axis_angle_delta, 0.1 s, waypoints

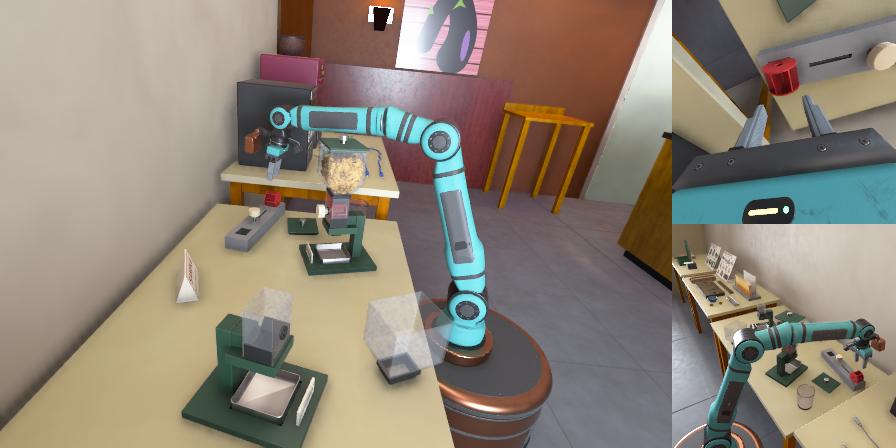R 795 -318 168, 16 -6 -99, 29 96 -1, 51. Camera 706 1036 600, -11 -90 -42, -99 8 9

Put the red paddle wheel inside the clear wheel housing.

position: -0.2 0.0 -1.7; rotation: 0.42 -0.75 0.52 0.4
